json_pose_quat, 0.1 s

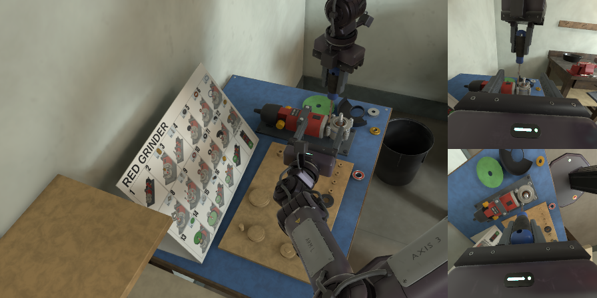R 422 -175 225, 2 4 -100, -93 36 0, 33. L 412 -54 192, 0 -100 0, -100 0 0, 75. Base. Camera 269 607 898, 36 -55 -75, -90 -43 -12
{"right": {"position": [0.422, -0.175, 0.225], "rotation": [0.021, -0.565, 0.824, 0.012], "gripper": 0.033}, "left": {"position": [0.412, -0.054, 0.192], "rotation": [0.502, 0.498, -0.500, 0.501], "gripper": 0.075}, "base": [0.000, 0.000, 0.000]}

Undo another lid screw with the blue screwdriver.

{"right": {"position": [0.422, -0.175, 0.223], "rotation": [0.023, -0.410, 0.912, 0.009], "gripper": 0.000}}
